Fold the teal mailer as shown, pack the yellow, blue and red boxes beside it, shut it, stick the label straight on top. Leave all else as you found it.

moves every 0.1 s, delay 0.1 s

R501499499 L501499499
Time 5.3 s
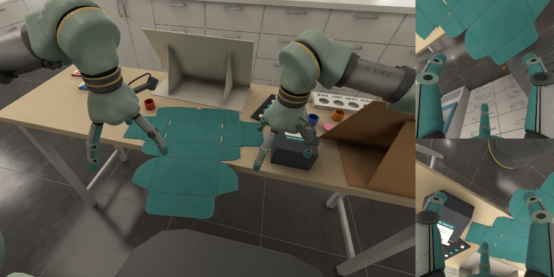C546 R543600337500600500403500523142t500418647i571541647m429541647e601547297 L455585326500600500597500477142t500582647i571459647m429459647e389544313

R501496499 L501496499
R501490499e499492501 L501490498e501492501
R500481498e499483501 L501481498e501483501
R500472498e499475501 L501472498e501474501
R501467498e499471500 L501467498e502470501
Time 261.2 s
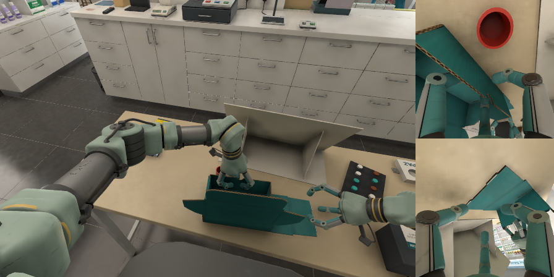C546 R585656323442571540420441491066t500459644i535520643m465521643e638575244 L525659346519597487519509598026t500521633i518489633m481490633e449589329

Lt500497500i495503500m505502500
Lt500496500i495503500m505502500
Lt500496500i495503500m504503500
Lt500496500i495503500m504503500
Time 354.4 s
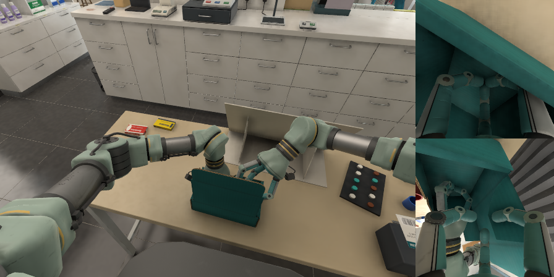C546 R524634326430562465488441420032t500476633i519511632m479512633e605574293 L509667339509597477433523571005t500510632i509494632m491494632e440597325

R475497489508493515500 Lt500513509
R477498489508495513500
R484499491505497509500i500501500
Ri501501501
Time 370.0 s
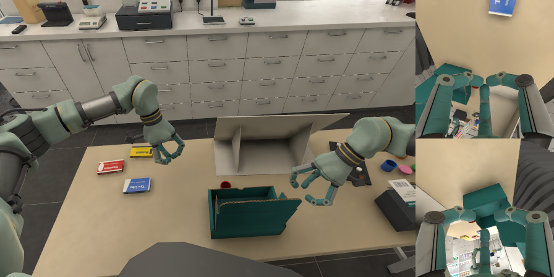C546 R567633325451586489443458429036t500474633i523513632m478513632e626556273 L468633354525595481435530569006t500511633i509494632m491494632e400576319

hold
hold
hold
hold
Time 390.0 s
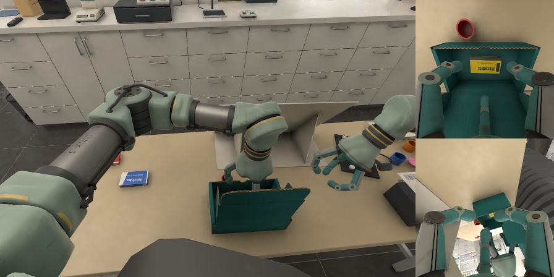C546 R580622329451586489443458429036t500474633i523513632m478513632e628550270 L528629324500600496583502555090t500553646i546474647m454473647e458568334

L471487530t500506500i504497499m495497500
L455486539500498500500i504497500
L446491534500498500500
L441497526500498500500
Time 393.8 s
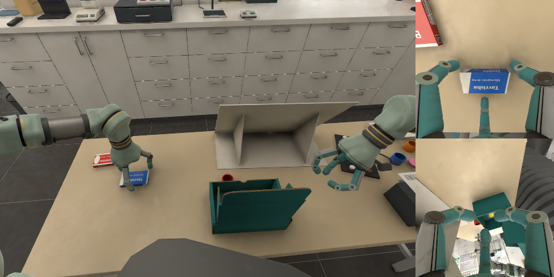C546 R580622329451586489443458429036t500474633i523513632m478513632e629550271 L434652352500600496581502558101t500558646i551470647m449471647e385570309

hold
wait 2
Lt500494500i497502500m504502500
Lt500486500i490506500m510506500
Lm510506500
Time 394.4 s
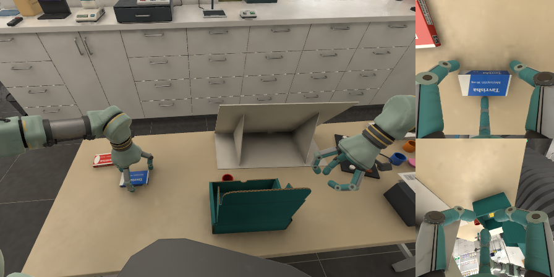C546 R580622329451586489443458429036t500474633i523513632m478513632e629550271 L434653352500600497581502558096t500555647i550471647m451472647e385570309

Lt500493500i490506500m510506500
Lt500491500i490506500m510506500
Lt500496500i490506500m505503500
Li495503499m506504499
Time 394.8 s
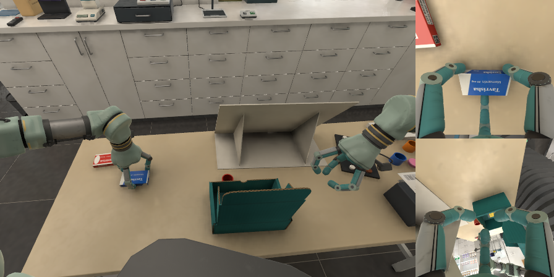C546 R580622329451586489443458429036t500474633i523513632m478513632e629550271 L434653352500600497581502558073t500543647i540478647m461477647e385570309

Lt500488497i484508496m520512495
Lt500478493i473513490m531518488
Lt500476492i472512490m534520486
Lt500477492i473506491m540524482
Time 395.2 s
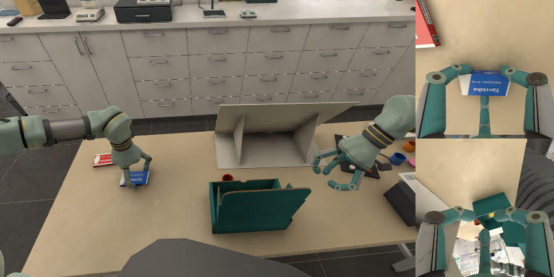C546 R580622329451586488443458429036t500474633i523513632m478513632e629550271 L434653352500600496581502558058t500534645i530490643m461477647e385570309

Lt500484495i481495496m534524486
Lt500491498i488485500m527523490
Lt500498500i494482502m521522493
Lt500502501i498484502m517519495
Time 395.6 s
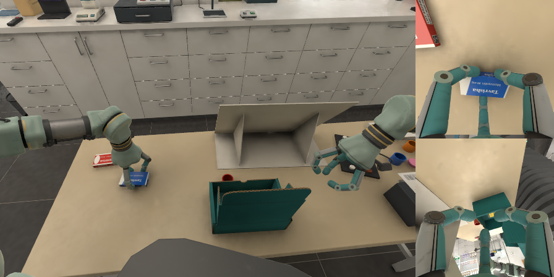C546 R580622329451586488443458429036t500474633i523513632m478513632e629550271 L434653352501600496581502558051t500528644i524494642m460475647e385570309

Lt499504502i503485503m516514497
Lt500504501i504488502m516510497
Lt499501501i499491501m518510497
Lt499497499i492494499m523513495
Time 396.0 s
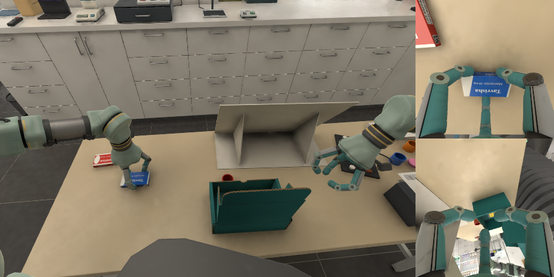C546 R580622329451586489443458429036t500474633i523513632m478513632e629550271 L434653352500600496581502558061t500534645i531484646m457478647e385570309

Lt499492497i484498496m533519489
L500498499t499492497m529517491
L500490499t499493498i486497496m527515492
L500481499t499494499i487495498m527514493
L500475499t499494499
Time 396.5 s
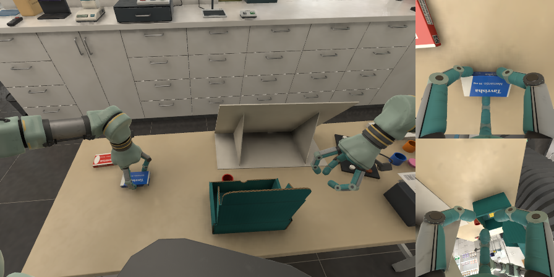C546 R580622329451586488443458429036t500474633i523513632m478513632e629550270 L434651352500600496581502558060t500533645i529484645m457479647e384569308

L504474498
L522478494
L542481489t499496498i488496497m526513493
L558484487500501500500t499497499i489496498m525512494
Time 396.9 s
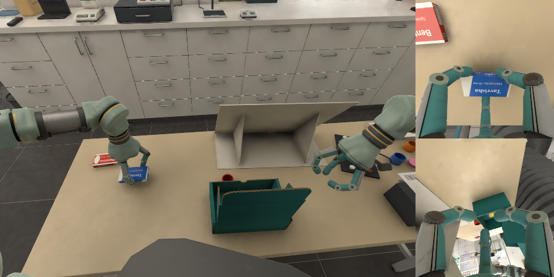C546 R580622329451586489443458429036t500474633i523513632m478513632e629550271 L438643351501600497581501558060t500532645i529483646m457478647e386566311

L562484488t499497499i490496498m524512494
L562483489t499496499i489496497m526512493
L561482490t499496499i488496497m526513493
L561482491500501500500t499495499m527513493
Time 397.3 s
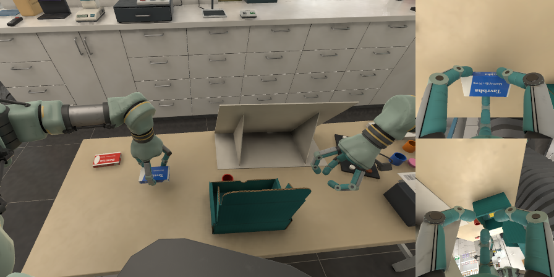C546 R580622329451586488443458429036t500474633i523513632m478513632e628550270 L460638347500600497582502558060t500533645i530483646m458478647e399566320

L561482491t499495499i486496497m528513493
L561482491t499495499
L561482490t499495499
L561483489t499496499i487496497m527513493
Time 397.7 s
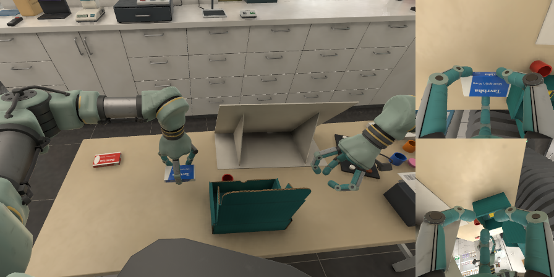C546 R580622329451586488443458429036t500474633i523513632m478513632e629550270 L482632344500600497582502557060t500532645i530483646m458478647e416565329

L561484488500501500500t499496499i488496497
L560485485t499497499m526512494
L560488482t499497499i489496498
L558492477t499497499m525512494
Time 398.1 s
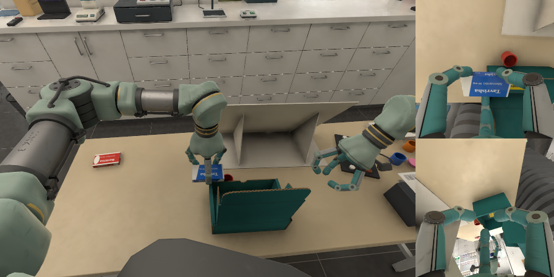C546 R580622329451586488443458429036t500474633i523513632m478513632e628550270 L504627340500600496583502556060t500532645i530483645m458477647e437563334

L556496472500501499500t499497499
L549502465
L541508461
L525508470t499497499i487497497m526512493e529513496
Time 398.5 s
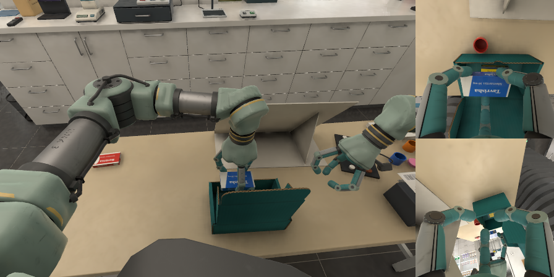C546 R580622329451586489443458429036t500474633i523513632m478513632e628550270 L523626330500600496583502555060t500532645i530483646m458477647e455565334

L511504484e514511497
hold
hold
Lt499496499m527512493
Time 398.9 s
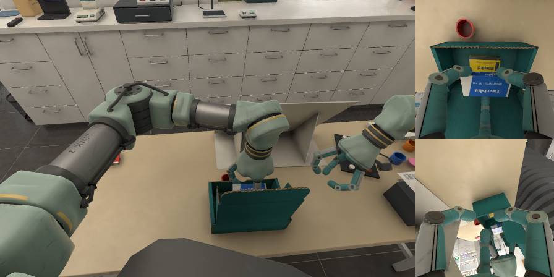C546 R580622329451586489443458429036t500474633i523513632m478513632e628550271 L528628324500600496583502555060t500532645i530483646m458477647e458567334

hold
hold
L498499499
hold
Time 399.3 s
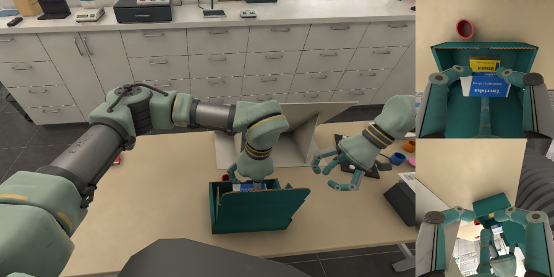C546 R580622329451586489443458429036t500474633i523513632m478513632e628550270 L528628324500600496583502555060t500532645i530483646m458477647e458568334

hold
hold
Lt499497499
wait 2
L499510499
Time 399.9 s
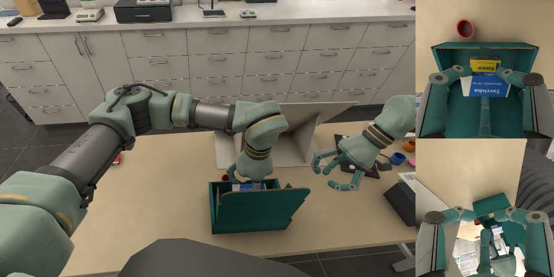C546 R580622329451586489443458429036t500474633i523513632m478513632e628550270 L528628324500600496583502555060t500532645i530483646m458477647e458568334

L499522499
L498532499
L498532499
L499530499
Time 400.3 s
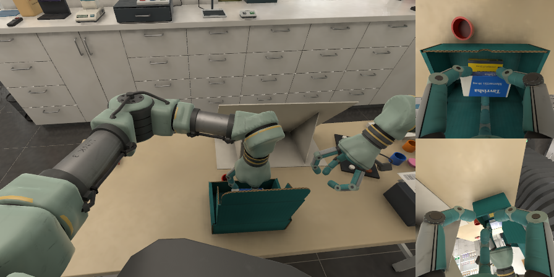C546 R580622329451586489443458429036t500474633i523513632m478513632e628550270 L528638324500600496583502555060t500532645i530483646m458477647e458574333

L499527499
L499520499
L499514499
L499509499
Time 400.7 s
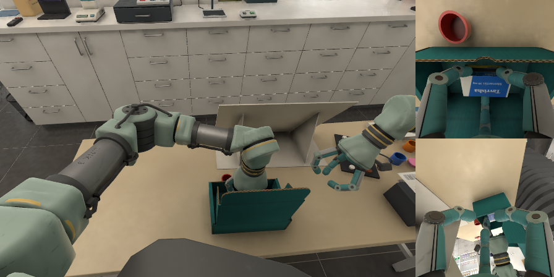C546 R580622329451586489443458429036t500474633i523513632m478513632e628550270 L528646324500600496583502555060t500532645i530483646m458477647e458579331

L498507499
L498504499
hold
hold
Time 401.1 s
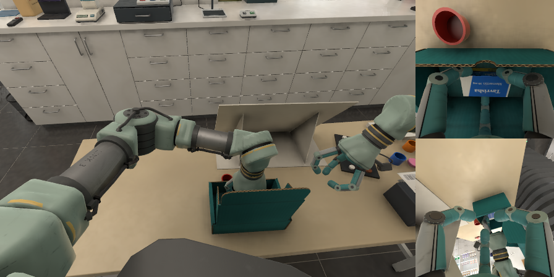C546 R580622329451586489443458429036t500474633i523513632m478513632e628550270 L528648324500600496583502555062t500533645i531484646m456476647e458580331

L499499499t499498500i490498498m521509496
Lt500499500i496499500m507503500
Lt500501500i501500500m499500500
Lt500502500i502499500m499499500
Lt500504500i503497500m498499500
Lt500505500i504497500m498498500
Lt500518501i514490501m491494500
L499499499t500516501
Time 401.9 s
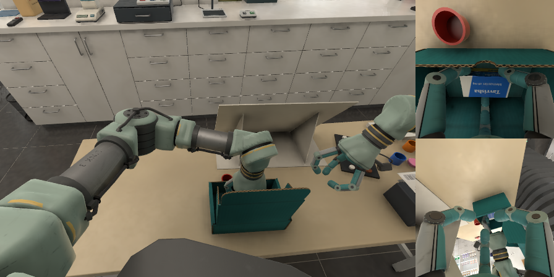C546 R580622329451586489443458429036t500474633i523513632m478513632e628550270 L528648324500600496583502555076t500541646i537480646m452473647e458580331

Li509494500m496497499
Li503498500m502501499
Lm505503499
Lm506503500
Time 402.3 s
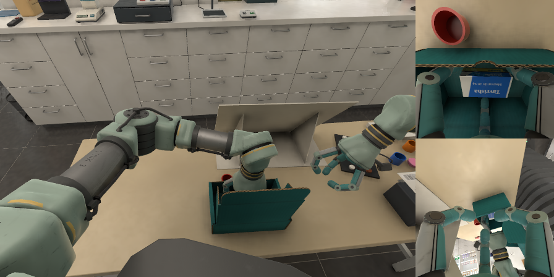C546 R580622329451586489443458429036t500474633i523513632m478513632e628550270 L528649324500600496583502555092t500552646i546474647m450472646e458580331

hold
hold
L499497499
L499491499
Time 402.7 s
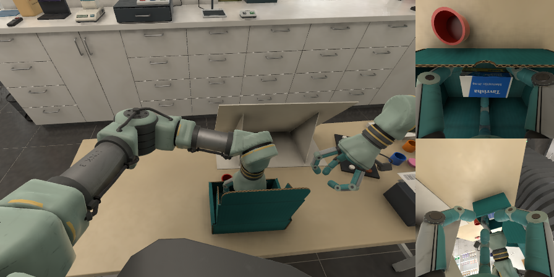C546 R580622329451586489443458429036t500474633i523513632m478513632e628550270 L528649324500600496583502555089t500552646i546474647m454474647e458580331

L499483499
L498474499
L498467499
L499458499
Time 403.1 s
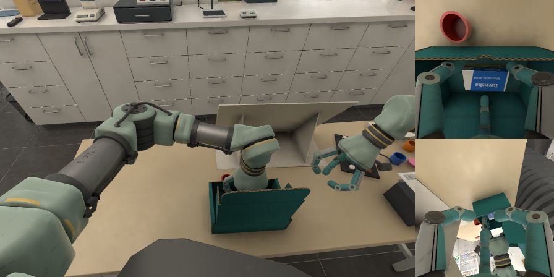C546 R580622329451586489443458429036t500474633i523513632m478513632e628550270 L528641324501600496583502555089t500552646i546474647m454474647e458575332

L499454499
L499465499
hold
L499495499
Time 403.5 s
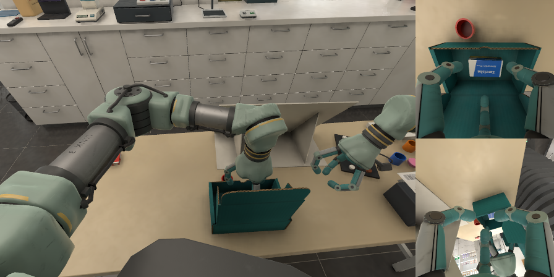C546 R580622329451586489443458429036t500474633i523513632m478513632e628550271 L528629324501600496583501555089t500552646i546474647m454474647e458567334

hold
hold
L484493515500499500500t500506500i505497500m495497500
L469488531
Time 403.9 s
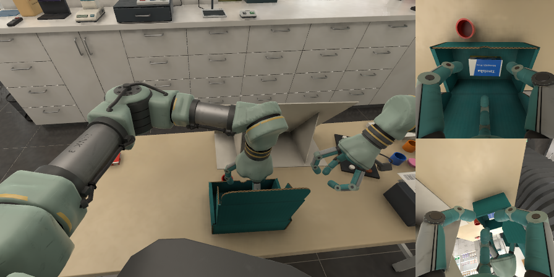C546 R580622329451586489443458429036t500474633i523513632m478513632e628550270 L527628325500600496583502555091t500554646i547473647m453473647e457567334

L454486540500498500500e455491503
L448490537500498500500e452493501
L444496532500497500500
L442499528
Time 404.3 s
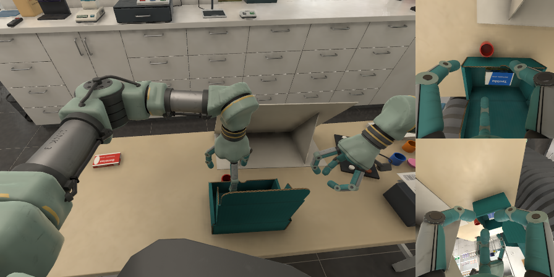C546 R580622329451586489443458429036t500474633i523513632m478513632e628550270 L510625339501600496582502558100t500558646i550471647m450471647e440563334

L441501525500498500500
L439502522500498500500
L438504520
L438505519500498501500
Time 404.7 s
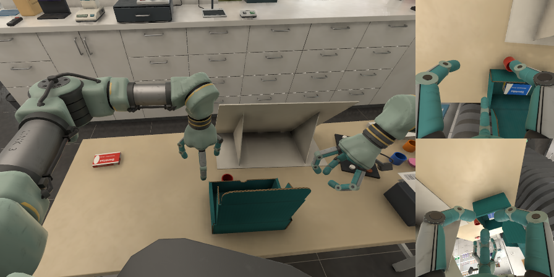C546 R580622329451586489443458429036t500474633i523513632m478513632e628550270 L489626348501600496580502560100t500558646i550471647m450471647e420562331

L438506518
L438507517500498500500
L438508516501498500500
L438508516501498500500
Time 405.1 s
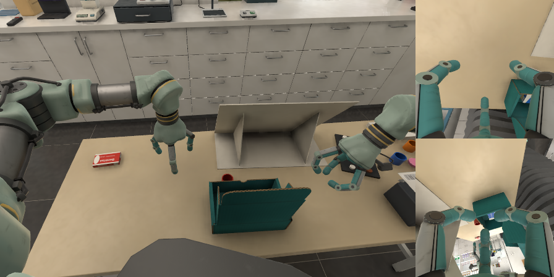C546 R580622329451586489443458429036t500474633i523513632m478513632e629550270 L467629354501600496579502561100t500558646i550471647m450471647e404561324

L438508516
L438507515500498500500
L438508515
L439508515500498500500
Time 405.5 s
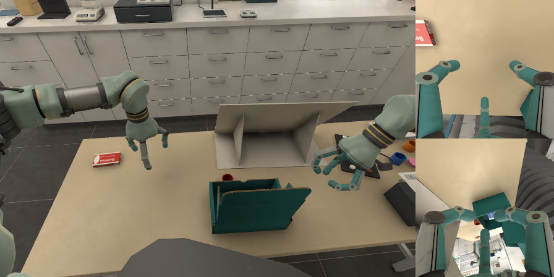C546 R580622329451586489443458429036t500474633i523513632m478513632e629550270 L445632360501600496578501563100t500558646i550471647m450471647e392561316

L439508515
L439507516500498500500
L438507516
L439506518501498501500
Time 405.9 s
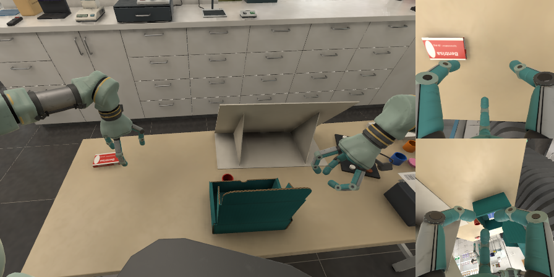C546 R580622329451586489443458429036t500474633i523513632m478513632e629550270 L423635366501600496576502565100t500558646i550471647m450471647e385561310

L439505518
L444504518501498501500
L461502512
L482500506
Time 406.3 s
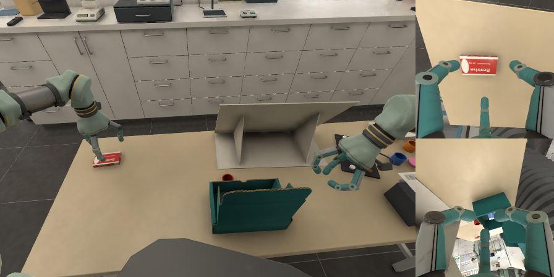C546 R580622329451586489443458429036t500474633i523513632m478513632e629550270 L403637373501600496575502566100t500558646i550471647m450471647e383562308

L497498500500500500500
hold
L501498498
L500500499
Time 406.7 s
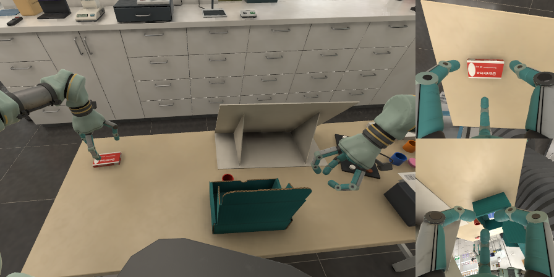C546 R580622329451586488443458429036t500474633i523513632m478513632e629550270 L402637373501600496575502566100t500558646i550471647m450471647e383562308

L500509499500501500500
L501519499500503500500
L502525498500503500500
L502525499501503500500
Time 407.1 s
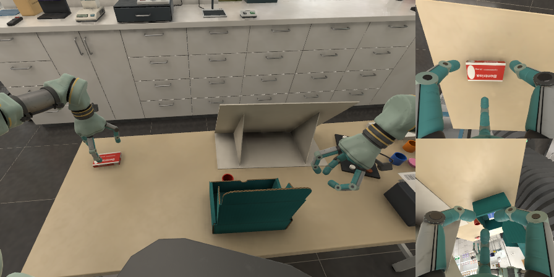C546 R580622329451586489443458429036t500474633i523513632m478513632e629550270 L402643373501600496577502564100t500558646i550471647m450471647e385564309

L502521498
L501517498
L500514498
L500512499
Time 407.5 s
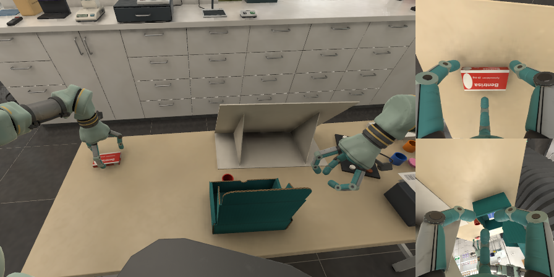C546 R580622329451586488443458429036t500474633i523513632m478513632e629550270 L402650373501600497578501563100t500558646i550471647m450471647e386568310

L500508499
hold
hold
hold
Lt500490500i493504500m507504500
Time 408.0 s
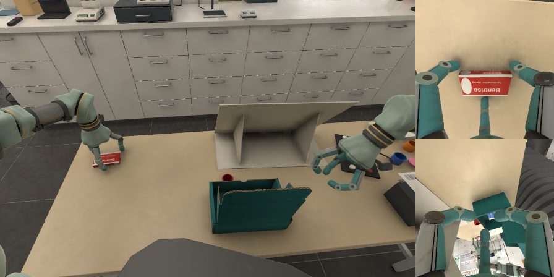C546 R580622329451586489443458429036t500474633i523513632m478513632e629550271 L402653373501600497577501563100t500558646i550471647m450471647e386569310

Lt500486500i490506500m510506500
Li489506500m510506500
L501499498t500490500i489506500m510506500
Lt500495500i489506500m510506500
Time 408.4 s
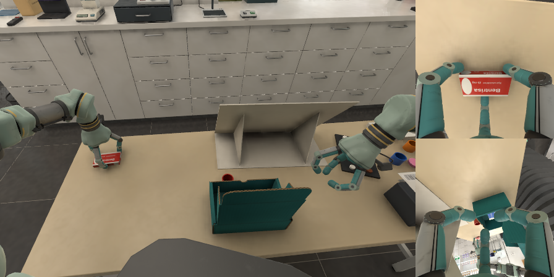C546 R580622329451586489443458429036t500474633i523513632m478513632e629550270 L402653373501600497577501563076t500544646i542476646m460477647e386569310

Lt500501500i497502500m501500500
Lt500491498i489506498m513507497
Lt500481495i478512494m525515492
Lt500474492i469516489m533520486
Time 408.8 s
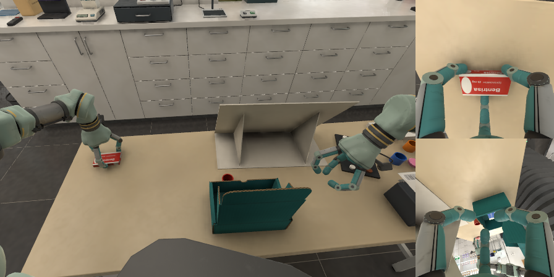C546 R580622329451586488443458429036t500474633i523513632m478513632e629550270 L402653373501600497577501563066t500539646i535483645m462477647e386569310

Lt500478493i474510491m533522486
Lt500480494i477500494m535524486
Lt500488497i487488500m530523489
Lt500494499i494482502m524522492
